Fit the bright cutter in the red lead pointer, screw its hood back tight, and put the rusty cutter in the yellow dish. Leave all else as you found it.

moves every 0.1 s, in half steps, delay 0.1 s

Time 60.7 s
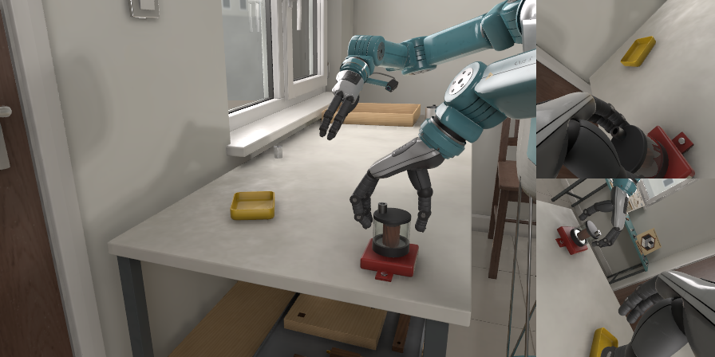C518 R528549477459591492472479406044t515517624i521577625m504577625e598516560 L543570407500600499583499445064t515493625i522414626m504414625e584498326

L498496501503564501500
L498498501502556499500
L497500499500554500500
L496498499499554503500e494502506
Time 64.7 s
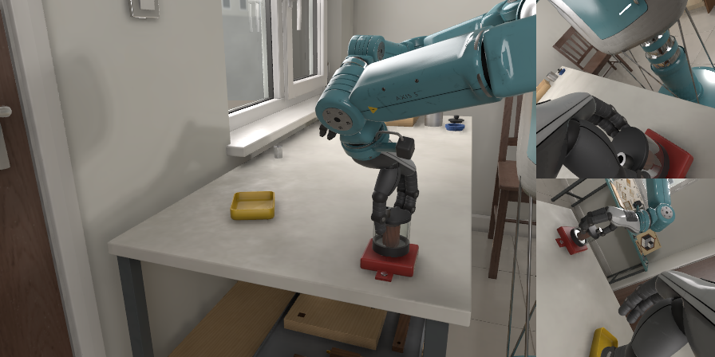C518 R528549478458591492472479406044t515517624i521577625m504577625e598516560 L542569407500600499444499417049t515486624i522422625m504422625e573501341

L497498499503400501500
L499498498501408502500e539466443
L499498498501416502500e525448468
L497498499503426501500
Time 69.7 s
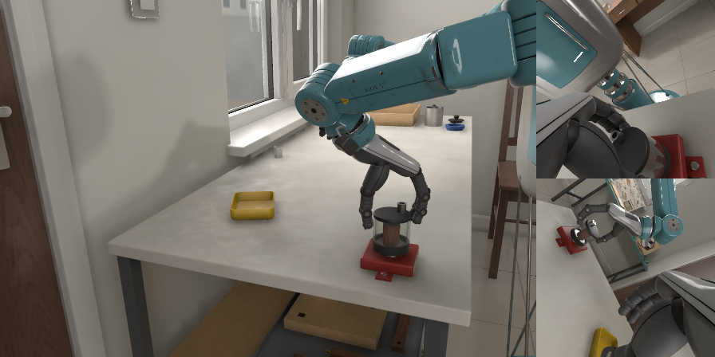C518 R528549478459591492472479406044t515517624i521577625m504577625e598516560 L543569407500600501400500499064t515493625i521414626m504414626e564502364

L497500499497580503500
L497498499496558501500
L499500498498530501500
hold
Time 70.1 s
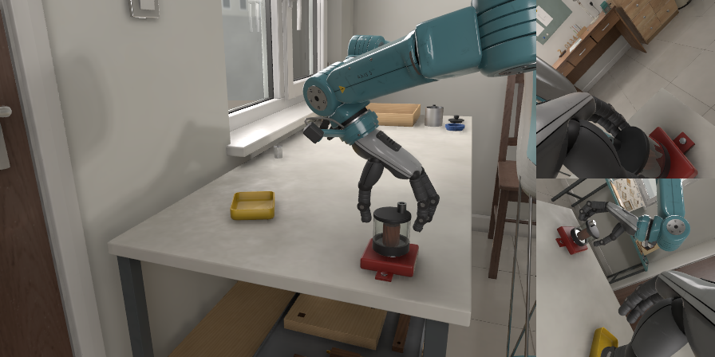C518 R528549478459591492472479406044t515517624i521577625m504577625e598516560 L542569407500600500413500550064t515493625i521414626m504414626e563500370

hold
hold
Lt500496500i500503500m500504500
Lt500495500i500504500m500505500
L500500500500498500500i500505500m500505500
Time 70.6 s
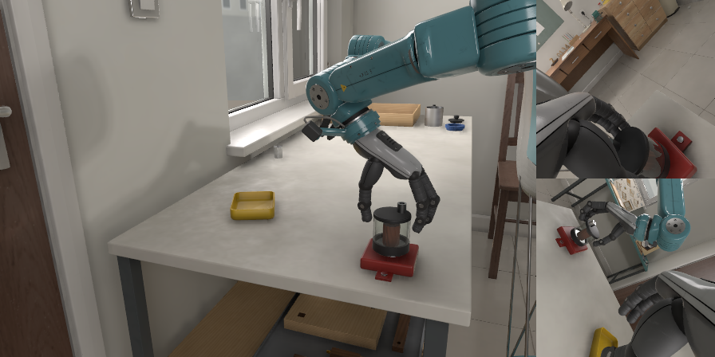C518 R528549478459591492472479406044t515517624i521577625m504577625e598516560 L542569407500600500414500551060t515491625i521416626m504416626e563500370

L500500500500496500500t500496500i500505500m500506500
L500500500498490501500t500501500i500505500m500506500
L500500500498480501500i500500499m500502500
L500500500500456500500t501490499i500505499m500503498
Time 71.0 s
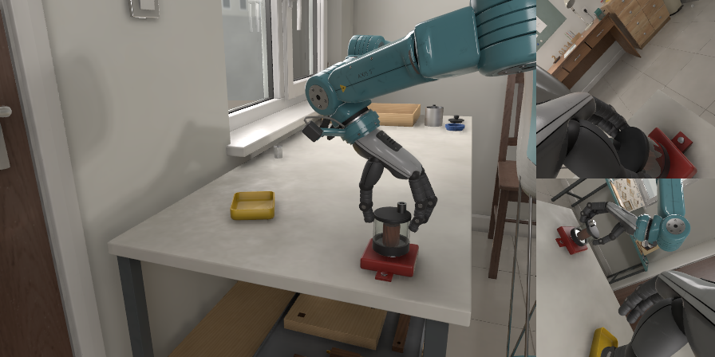C518 R528549478459591492472479406044t515517624i521577625m504577625e598516560 L542569407500600499411500546054t515489625i521420626m505421626e563500370

L498500501502432499500t501479497i500512498m500507497e506504468
L498500501502414499500t502471494i499518497m500510497
L500498500500402500500t502473495
L500498500500398500500t502473495i499519497m500513498e521502422
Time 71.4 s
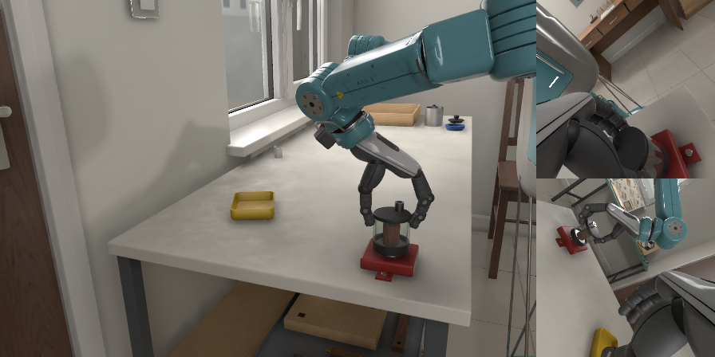C518 R528549478459591492472479406044t515517624i521577625m504577625e598516560 L542569407500600499400499494050t515486624i521421625m504421625e565502360

L500498500502398499500
L497498499502398499500e535494413
L497498499500398500500t502472494m500511497
L497498499501396502500
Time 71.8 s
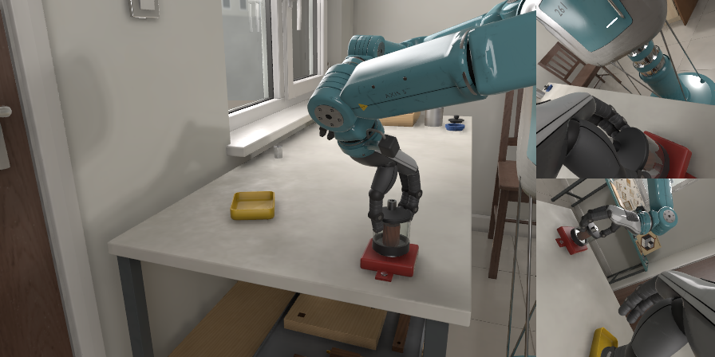C518 R528549478458591492472479406044t515517624i521577625m504577625e598516560 L542569407500600499432499427049t515486624i521422625m504422626e572501342

L497498499501398502500e547478424
L499498496503406501500
L497498497501414502500e530454459
L497498499501424502500
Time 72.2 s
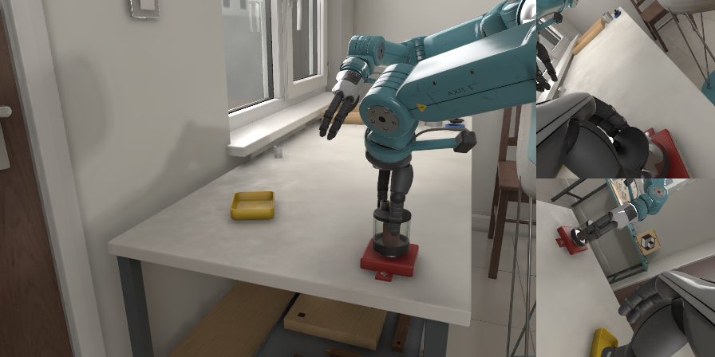C518 R528549478459591492472479406044t515517624i521577625m504577625e598516560 L542569407500600499499499400049t516486624i521421625m504422626e580495329

L499498498501436502500
L501498497500444500500e508472493
L502500499500446500500e510506488
L501500497500442500500e515534482
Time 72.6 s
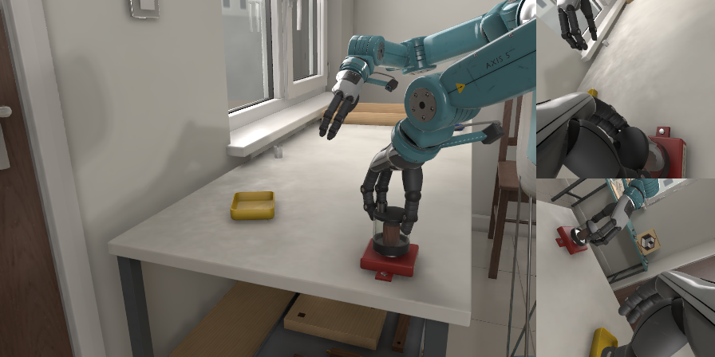C518 R528549478459591492472479406044t515517624i521577625m504577625e598516560 L542569407500600499544499410049t516486624i521421625m504422626e582490327

L501500497500434500500
L499500498498428501500
L499500498498418501500
L499500498498406501500e472536534
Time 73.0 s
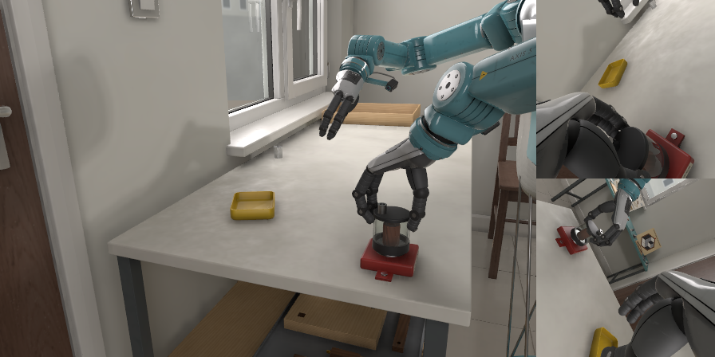C518 R528549478459591492472479406044t515517624i521577625m504577625e598516560 L542569407501600500582499443049t515486624i521421625m504422626e583499327

L499500498498398501500
L499498498498396501500
L502498499499412503500t500473494i499519496m501512497e458526568
L502500499498432501500
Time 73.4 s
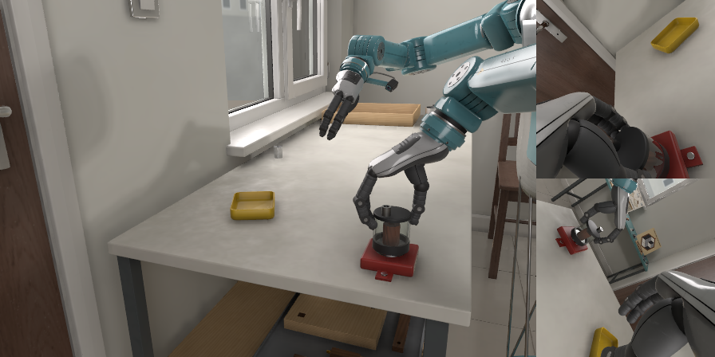C518 R528549478459591492472479406044t515517624i521577625m504577625e598516560 L542569407500600500599500513049t516486624i521421625m504422625e574506340

L500500500500460500500
hold
L502498499498498501500
hold
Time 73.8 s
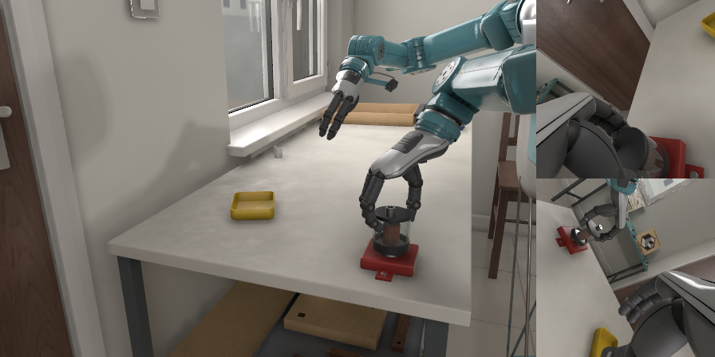C518 R528549477459591492472479406044t515517624i521577625m504577625e598516560 L542569407499600500593501537049t515486624i522422625m504422625e572508344

hold
Lt501476496i499516497m500510498
Lt500490499i499507499m500504499
L502500499500502500500t500501500i500499500m500499500
L502500499500504500500t500501500i500499500
L502500499500510500500t500501500i500499500m500498500
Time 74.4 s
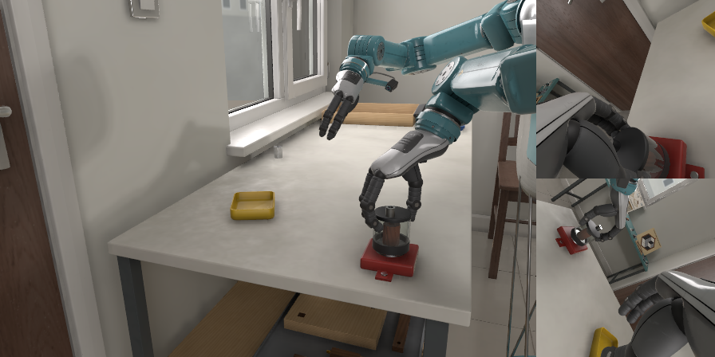C518 R528549478459591492472479406044t515517624i521577625m504577625e598516560 L542569407499600499593501537053t515488624i522420625m504420626e572508344

L500500500500522500500t500502500i500498500m500498500
L500500500500544500500t500505500i500496500m500496500
L499498498500568500500t500505500i500494500m500495500e529472445
L499498498500586500500t500503500i500496500
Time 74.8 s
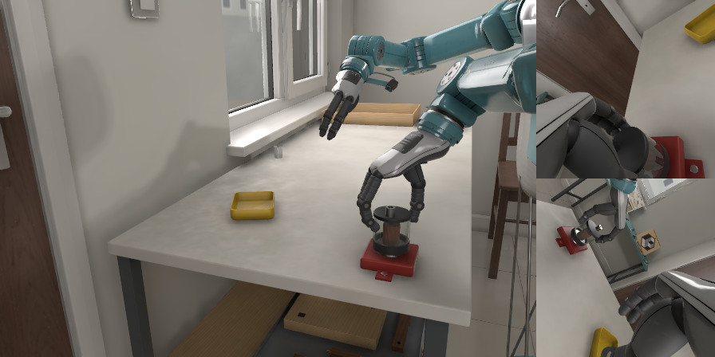C518 R528549478459591492472479406044t515517624i521577625m504577625e598516560 L542569407500600499599500513059t515491624i522417625m504417626e575505337

L500500500500598500500i499499500
L500500500502600499500t500499500e541462447
L500498500501598497500
L500496500502582499500e509444488
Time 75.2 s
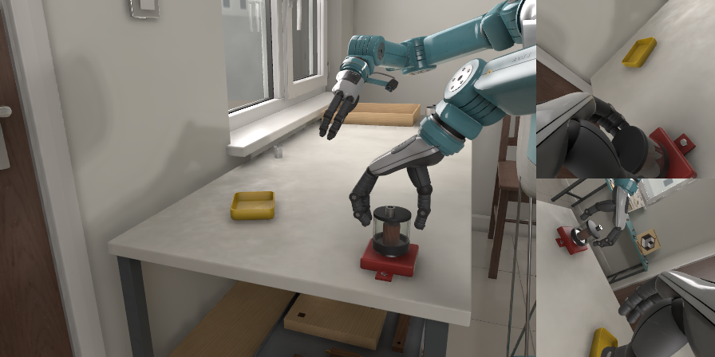C518 R528549477458591492472479406044t515517624i521577625m504577625e598516560 L543569407500600499584499445063t515493624i521414625m504414626e583497326

L498498501503564501500
L498498501502556499500
L497498499500554500500
L496498499501552502500e497508503
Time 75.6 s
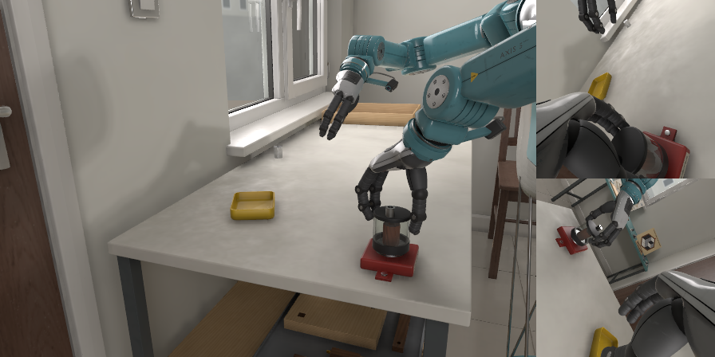C518 R528549478459591492472479406044t515517624i521577625m504577625e598516560 L543569407500600499548499412063t515492624i521414625m504414626e582487328

L497500499500554500500
L501502497499556498500
L501502502500562500500
L501500502500580500500
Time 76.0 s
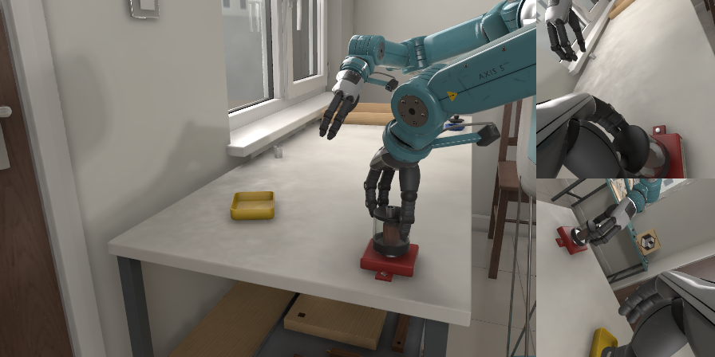C518 R528549477459591492472479406044t515517624i521577625m504577625e598516560 L542569406500600499509499400063t515492624i521414625m504414626e580495329

L501500502500596500500e461530552
L501500502500604500500
L501500502498604501500
L500500500498604501500e457506588
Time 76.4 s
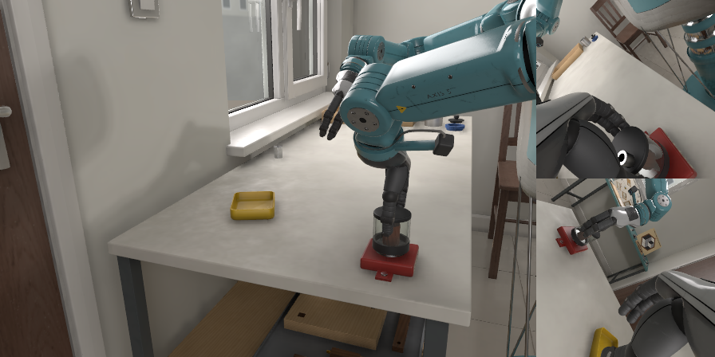C518 R528549478459591492472479406044t515517624i521577625m504577625e598516560 L542568407500600500442500418063t515492624i521414625m504414626e571501343

L500500500498604501500
L500500500498604501500e468496590
L500502500498604501500
L499502498497604503500
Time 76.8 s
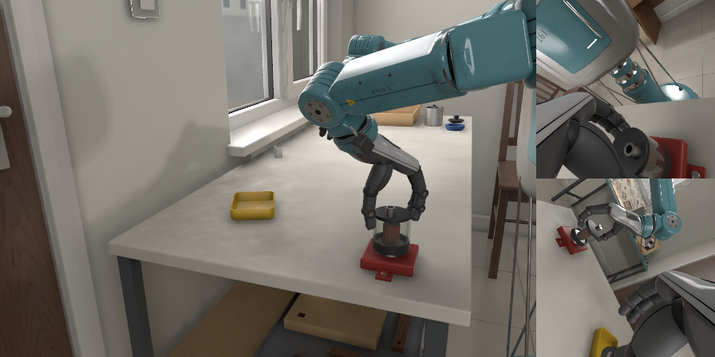C518 R528549478459591492472479406044t515517624i521577625m504577625e598516560 L543568407501600501402501482063t515492624i521414625m504414626e565502361

L499502498497596503500e487486558
L497500499497578503500
L497500499497556503500
L500500500498528501500
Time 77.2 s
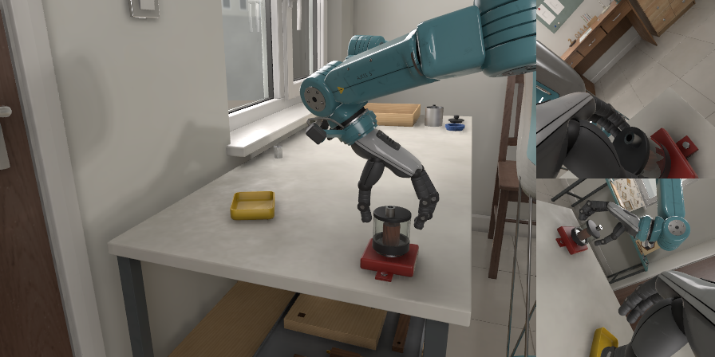C518 R528549478459591492472479406044t515517624i521577625m504577625e598516560 L542568407500600500410500544063t515492624i521414625m504414626e563499370

L500500500
hold
hold
Lt500496500i500505500m500505500
Lt500495500
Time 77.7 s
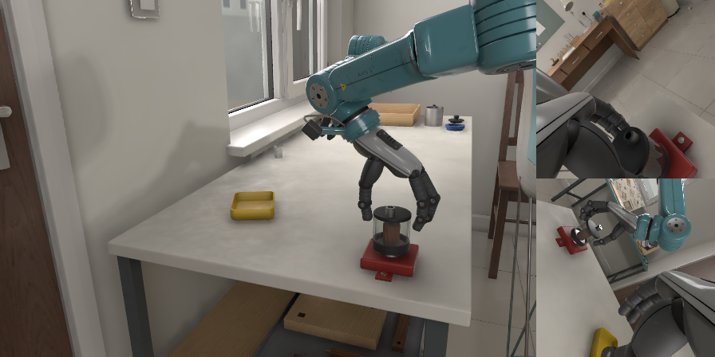C518 R528549478459591492472479406044t515517624i521577625m504577625e598516560 L542568407500600500414500551063t515492624i521415625m504414626e563499370

Lt500495500i500505500m500505500
L499500498500496500500t500496500i500505500m500505500
L499500498500490500500t500501500i500505500m500505500
L500500500500480500500i501500500m500506500
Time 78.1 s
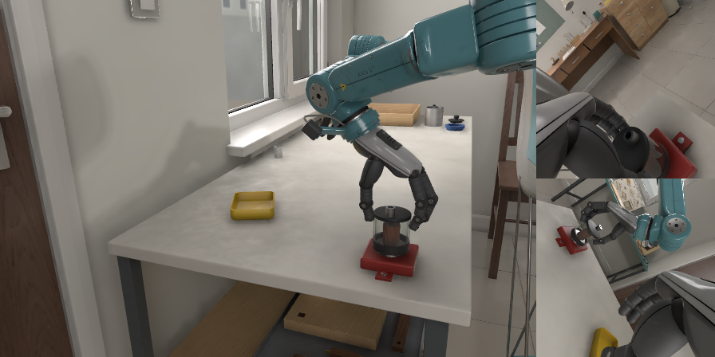C518 R528549478459591492472479406044t515517624i521577625m504577625e598516560 L542568407500600500413500549053t514488624i521420625m504421626e563500370

L498500501501456502500t501494500i500503500m500502499
L497500499501432502500t502482498i500509499m500504498e506504468
L497500499502414499500t503472495i499517497m500508497
L499500498502402499500t503472495i499518497m500510498e513506436
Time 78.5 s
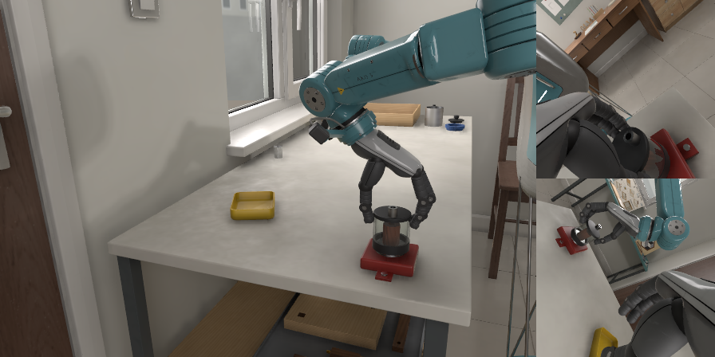C518 R528549478459591492472479406044t515517624i521577625m504577625e598516560 L542568407499600500401499513050t514487624i521421625m504421625e564501364

L499500498500398500500t503472494i499520496m500512497
L499500498500396500500e527500416
L499498498502396499500
L499498498502396499500e542492411
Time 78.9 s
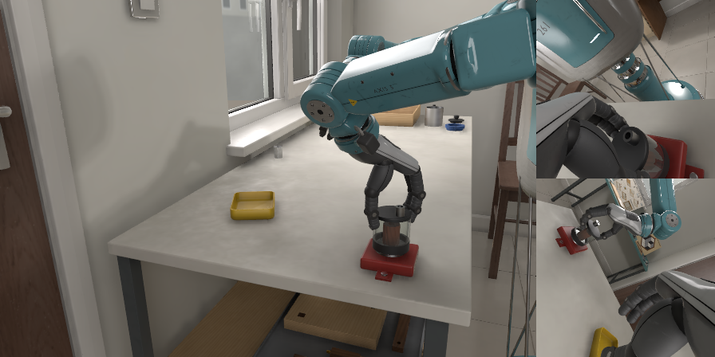C518 R528549478458591492472479406044t515517624i521577625m504577625e598516560 L542569407499600499419499441049t514486624i521421625m504422625e570501346

L497498499502396499500
L499498498502396499500e546478426
L499498498503404501500
L499498498501412502500e529456462
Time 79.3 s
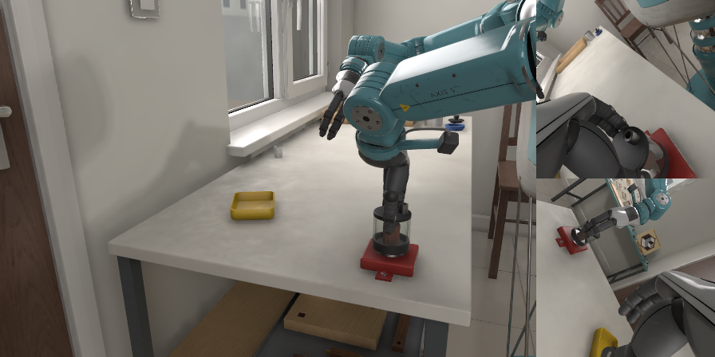C518 R528549478459591492472479406044t515517624i521577625m504577625e598516560 L542568407500600499482499402049t515485624i521421625m504422625e579497331

L499498498501422502500
L499498498503436501500
L501498497502444499500e511476490
L502500499502446499500e514510485
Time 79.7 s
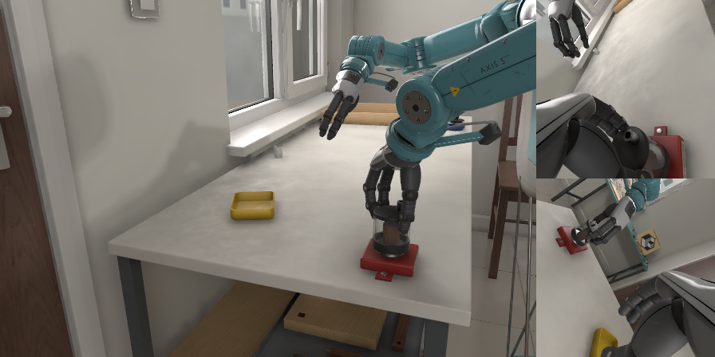C518 R528549478459591492472479406044t515517624i521577625m504577625e598516560 L542568407500600499535499406049t515486624i521421625m504422625e582489328

L502500499502440499500
L502500499500434500500
L501500497500430500500
L501500497501418502500
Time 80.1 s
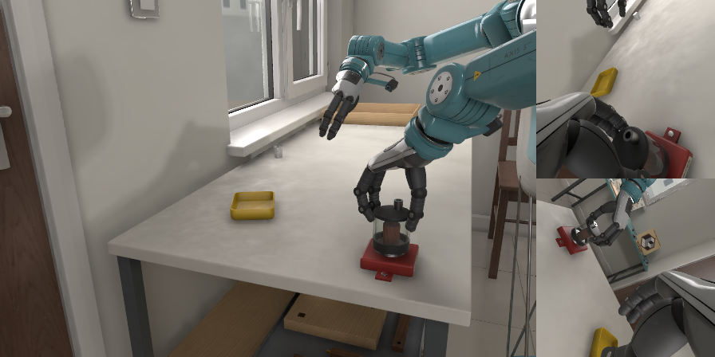C518 R528549478459591492472479406044t515517624i521577625m504577625e598516560 L542568407501600499573499431049t515486624i521421625m504422625e583496326

L500500500501404502500
L500500500500396500500e456534556
L500500500500398500500
L500496500499412503500
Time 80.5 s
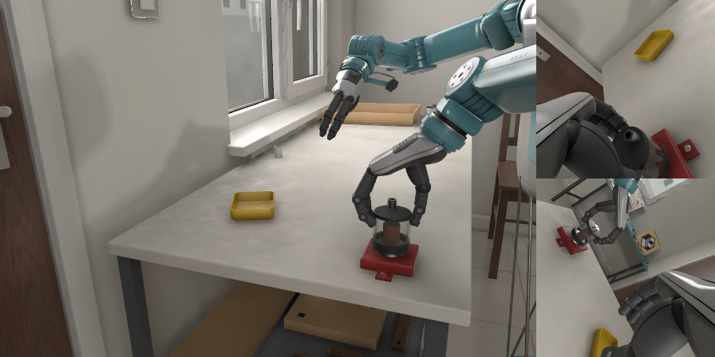C518 R528549477459591492472479406044t515517624i521577625m504577625e598516560 L542568407501600501600499495049t515486624i521421625m504422625e576504336

L502492499498432501500
L500494500498458501500t500472494m501511498e480506539
L501498502
hold
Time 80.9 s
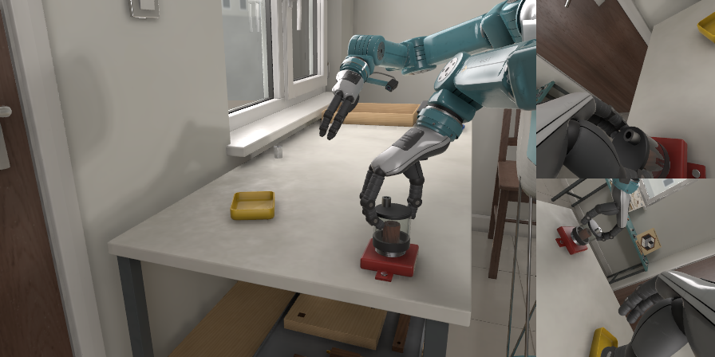C518 R528549478459591492472479406044t515517624i521577625m504577625e598516560 L542567407500600500593500537049t515486624i521421625m504422625e572506344

hold
L500490500
R502500499 L500476500
R505502490500498500500 L500460500
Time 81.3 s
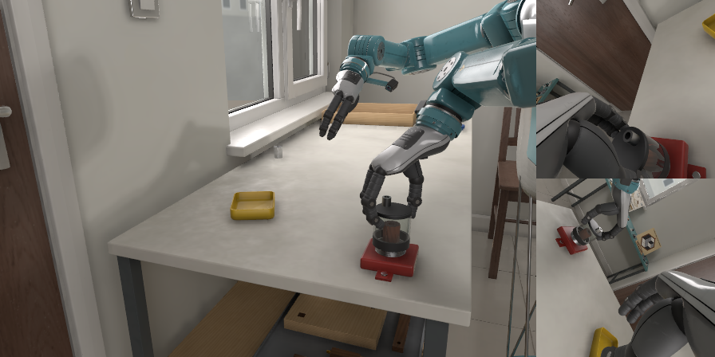C518 R528549477459591492472479406044t515517624i521577625m504577625e598516560 L542566407499600500593501537049t514486624i521421625m504422626e572505344

R506504475500494500500 L498448501500502500500
R511510447500488500500 L490446501499510503500
R515514424500482500500 L478454504495524504500
R519516410500478500500 L458472507493546509500e509470478
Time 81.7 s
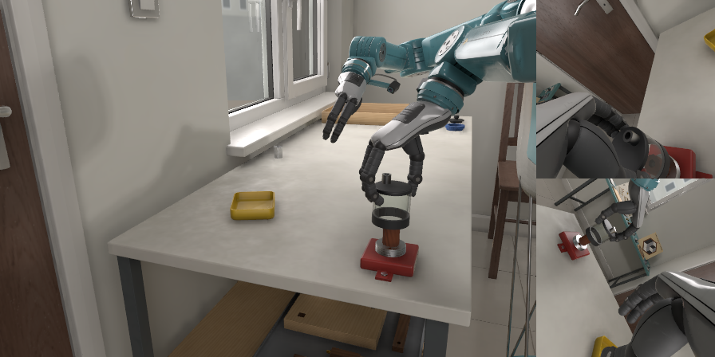C518 R530551469459591489478479405044t515517624i521577625m504577625e593519555 L541555407498600499595502531049t514486624i521421625m504422626e572500342

R520518402500476500500 L438488510490566514500e518476466
R522520396500474500500 L427496509489578517500e523484462
R522518396500476500500 L424498508489582517500e523488464
R521518399500476500500 L424500508489584517500e520490472
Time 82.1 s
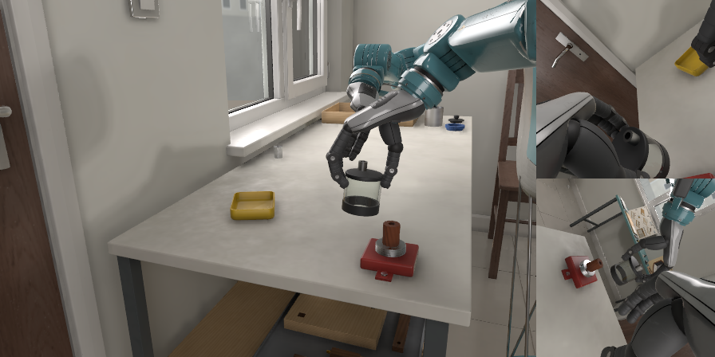C518 R535555448462591482496479402044t515517624i521577625m504577625e583525541 L527553409487599495598512482049t514486624i521421625m504422626e576495335

R520516402498476501500 L425500510489582517500e513486483
R520516408498478501500 L431500508489576517500e503480497
R519516417501480502500 L439502507491570516500e492464513
R515514429501482502500 L445502507494560513500t503472494e483452529
